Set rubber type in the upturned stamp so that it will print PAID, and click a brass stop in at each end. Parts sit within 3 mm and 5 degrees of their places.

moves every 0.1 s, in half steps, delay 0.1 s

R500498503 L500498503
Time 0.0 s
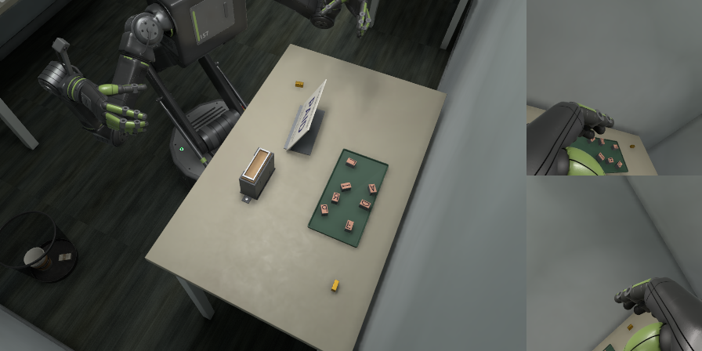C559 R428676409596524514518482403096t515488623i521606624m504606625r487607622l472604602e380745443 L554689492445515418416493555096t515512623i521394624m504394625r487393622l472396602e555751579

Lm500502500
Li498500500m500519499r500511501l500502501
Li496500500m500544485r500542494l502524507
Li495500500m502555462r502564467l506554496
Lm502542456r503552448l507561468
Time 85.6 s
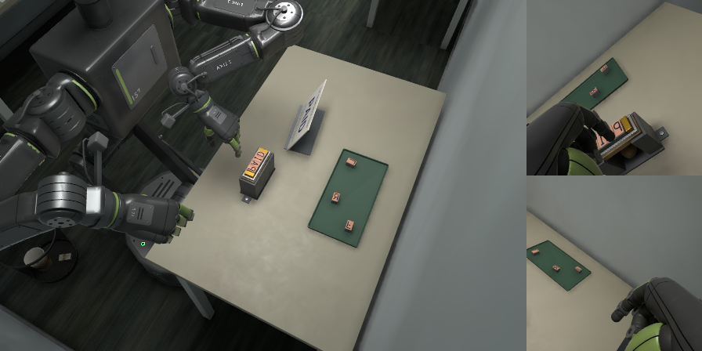C559 R453675334506594534598500481033t515514624i515579626m506544574r490540566l478539559e359662318 L471727411500600500410500544045t515494624i515412625m506456574r490460566l478461559e512667462

L476424516e487400487
L476432516e482402493
L482450510e482424496
L490472507e489456500
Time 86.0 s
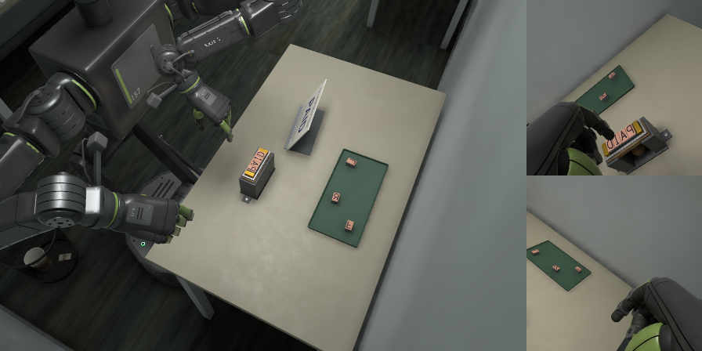C559 R453675334506594534598500482033t515514624i515579626m506544574r490540566l478539559e358662318 L466712414501600500410501544048t515496624i515411625m506456574r490460566l478461559e509648459

Le496480501
L500496503
hold
hold
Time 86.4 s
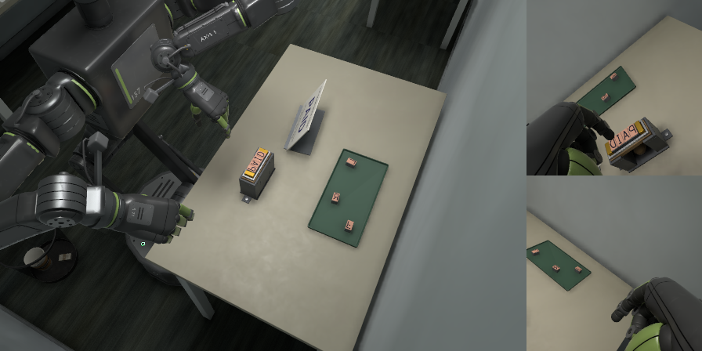C559 R453675334506594534598500482033t515514624i515579626m506544574r490540566l478539559e359662318 L466710414500600500410500544048t515496624i515411625m506456574r490460566l478461559e507642459

hold
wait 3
L500498503499500501500
hold
hold
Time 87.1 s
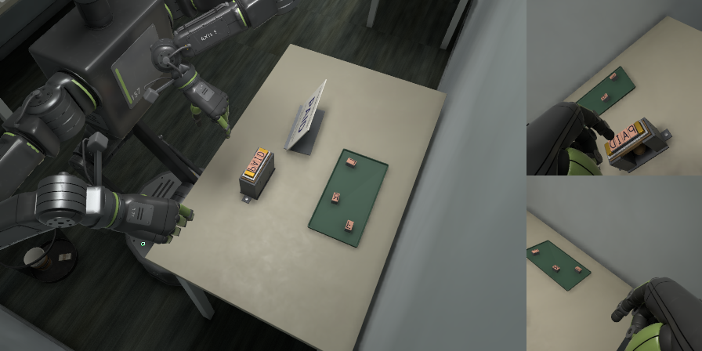C559 R453675334506594534598500481033t515514624i515579626m506544574r490540566l478539559e358662318 L466710414500600500410500544048t515496624i515411625m506456574r490460566l478461559e508642460

hold
hold
hold
hold
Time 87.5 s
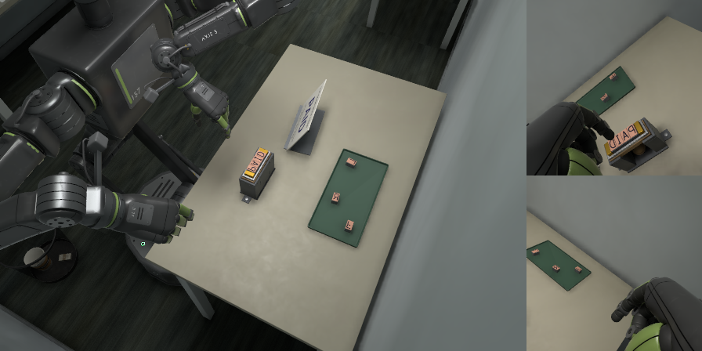C559 R453675334506594534598500482033t515514624i515579626m506544574r490540566l478539559e358662318 L466710414500600500410500544048t515496624i515411625m506456574r490460566l478461559e508642460

hold
hold
hold
hold
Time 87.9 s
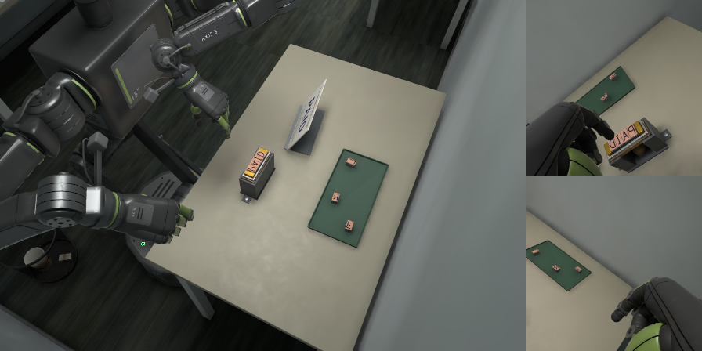C559 R453675334506594534598500482033t515514624i515579626m506544574r490540566l478539559e358662318 L466710414500600500410500544048t515496624i515411625m506456574r490460566l478461559e508642460

done
